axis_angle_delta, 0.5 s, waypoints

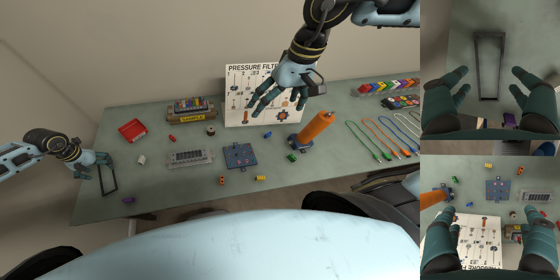R 372 -250 330, 0 0 -100, 0 100 0, 112, tips 19 -66 131, 19 66 131, -19 66 131, -19 -66 131. L 410 403 54, 0 0 -100, 32 -95 0, 72, tips 19 44 131, 19 -44 131, -19 -44 131, -19 44 131. Base. Head -11 58. Camera 120 -12 616, 52 -10 -85, -19 -98 0

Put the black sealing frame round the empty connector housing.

right position: 0.0 0.0 0.0; rotation: 0.43 -0.90 0.00 0.1
left position: -0.5 0.0 -3.8; gripper: 7.2; thumb: 0.0 0.1 0.0; index: 0.0 0.0 0.0; middle: 0.0 0.0 0.0; ring: 0.0 0.0 0.0
base: 0.0 0.0 0.0
